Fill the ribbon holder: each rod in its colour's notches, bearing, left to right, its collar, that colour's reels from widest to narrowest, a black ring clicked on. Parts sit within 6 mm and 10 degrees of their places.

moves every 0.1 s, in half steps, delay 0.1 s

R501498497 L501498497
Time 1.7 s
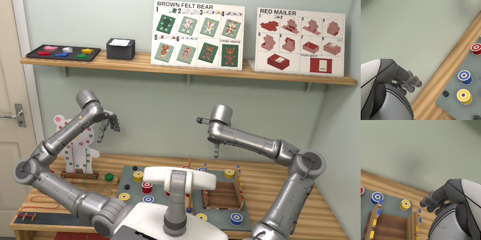C527 R553672527500600500540500592104t509490633i525612635m507613635r489613631e619646462 L429677548500600500460500408104t509510633i525388635m506387635r489387631e370684480

B500497504
B501488515
B502475530
R506498493 L506494493 B503462545
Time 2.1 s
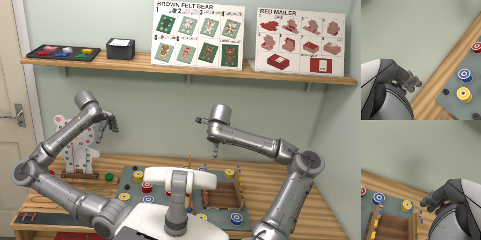C527 R551672528500600500537500593104t509490633i525612635m507613635r489613631e620646464 L427677546500600500463500407104t509510633i525388635m506387635r489387631e370684478

B504451557
B506443566
B507438573
B508436577
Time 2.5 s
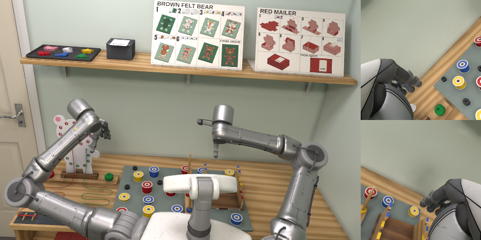C527 R550672528500600500522500598104t509490633i525612635m507613635r489613631e626646475 L424676524500600500478500402104t509510633i525388635m506387635r489387631e377684451

B508436577
B507438574
B506443568
B505452558
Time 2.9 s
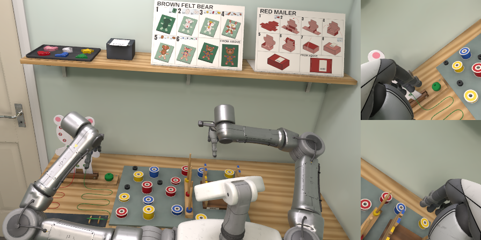C527 R545672529500600500500500600104t509490633i525612635m507613635r489613631e631646494 L424677498500600500500500400104t509510633i525388635m506387635r489387631e394684416

B504462546
B502474532
B501487516
hold
